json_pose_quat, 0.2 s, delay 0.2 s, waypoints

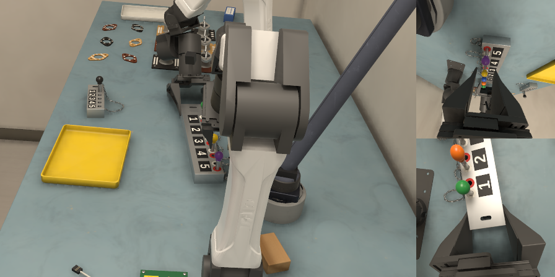R 223 -275 19, -19 55 -82, 95 32 -1, 60. L 129 -42 93, 9 -50 -86, 98 19 -1, 32. Camera 65 788 649, 9 -83 -55, -98 -17 10
{"right": {"position": [0.223, -0.275, 0.019], "rotation": [0.248, -0.555, -0.774, -0.174], "gripper": 0.060}, "left": {"position": [0.129, -0.042, 0.093], "rotation": [0.202, 0.611, 0.745, -0.172], "gripper": 0.032}}

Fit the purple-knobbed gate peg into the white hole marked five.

{"right": {"position": [0.224, -0.275, 0.019], "rotation": [0.248, -0.553, -0.776, -0.174], "gripper": 0.055}, "left": {"position": [0.130, -0.050, 0.061], "rotation": [0.201, 0.612, 0.746, -0.171]}}
